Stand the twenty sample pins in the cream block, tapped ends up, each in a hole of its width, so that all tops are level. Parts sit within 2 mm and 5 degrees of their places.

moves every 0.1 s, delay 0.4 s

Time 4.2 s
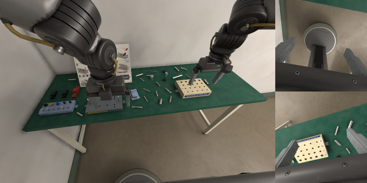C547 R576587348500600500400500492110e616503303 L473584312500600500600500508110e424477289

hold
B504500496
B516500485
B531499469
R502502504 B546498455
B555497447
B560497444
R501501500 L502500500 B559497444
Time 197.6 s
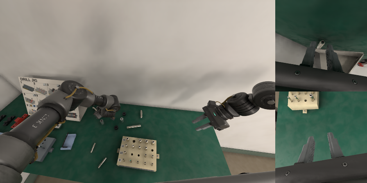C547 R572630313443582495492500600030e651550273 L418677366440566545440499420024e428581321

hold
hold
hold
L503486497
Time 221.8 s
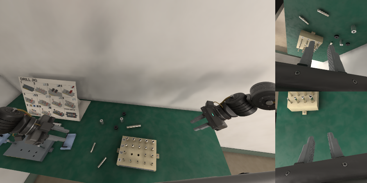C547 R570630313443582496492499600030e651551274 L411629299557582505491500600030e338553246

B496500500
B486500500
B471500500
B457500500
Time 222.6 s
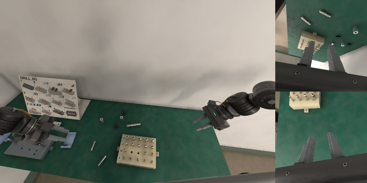C547 R572630312443582495492501600030e651550271 L411630298557582504491501600030e339553244

B448500500
B459500500
B473500500
hold
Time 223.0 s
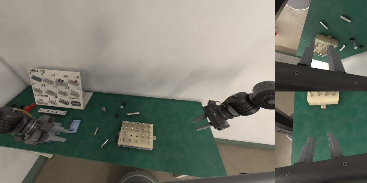C546 R572630313443582496492500600030e651551274 L411629300557582505491500600030e338553247

hold
hold
hold
hold
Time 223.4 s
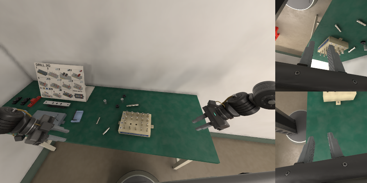C546 R572630313443582496492500600030e651551273 L411629300557582505491500600030e338553246

hold
hold
hold
L500503503
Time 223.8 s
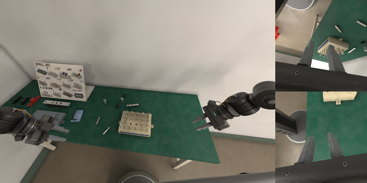C547 R572630312443582495492500600030e651550272 L411630299557582505491500600030e339553245

L504511508500496501500
L507521515501490501500
L510532525502476503500
L511539532503462503500
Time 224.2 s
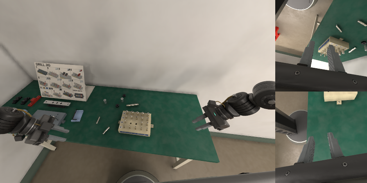C547 R572630313443582496492500600030e651551273 L411630299557582505491500600030e338553246

L511539534505452501500
L509535532508450497500
L508532530510450494500e509537514
L507532529512451491500e515548517
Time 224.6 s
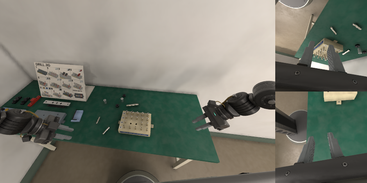C547 R572630313443582496492500600030e651551273 L413637305554583514477499597030e339556251

L507533529513456489500e522560518
L506534527512464489500e528567513
L506529521508477493500e525554510
L505521515505489497500e518533508
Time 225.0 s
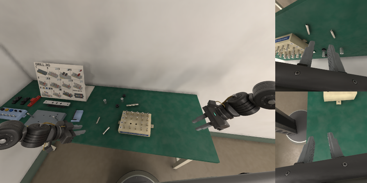C547 R572630313443582495492500600030e651551273 L417651318535579550423494564030e342567256

L503510508
L501504503501499500500
hold
hold
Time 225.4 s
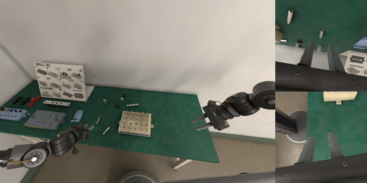C547 R572630313443582495492500600030e651551273 L420664328515567572402500520030e351589262

hold
L503510511500500500492
L505520522
L506524528
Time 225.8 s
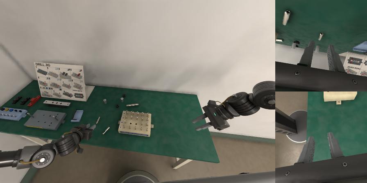C547 R572630313443582495492500600030e651551273 L421667331512566574401500517030e353593264

L504521524500499500500
L503515517
L502509510
L500504504
